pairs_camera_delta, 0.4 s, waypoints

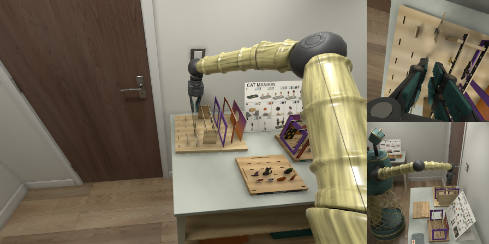R 66 -84 942, 0 80 60, 100 -4 5, 13. Base. Camera 672, 0 -79 -62

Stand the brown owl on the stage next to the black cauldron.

position x=-4 y=+20 z=+28 rotation rx=+1.0 ry=+0.6 rz=+0.5 | base forward=+0 left=+0 turn_left=+0.0
